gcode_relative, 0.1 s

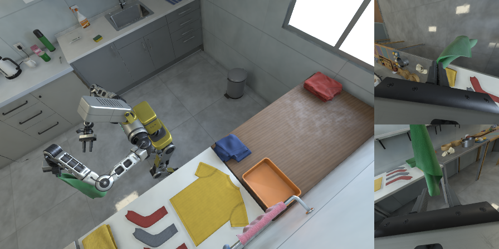R 434 -118 193, 49 83 -26, 86 -51 0, 41. L 525 113 430, 53 0 -85, -83 21 -51, 3. Base. Camera -34 820 1345, -18 -48 -86, -82 56 -14

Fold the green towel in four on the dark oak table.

T2 G91 G1 X0.0 Y0.0 Z0.0 A0.0 B0.0 C0.0 S2.0
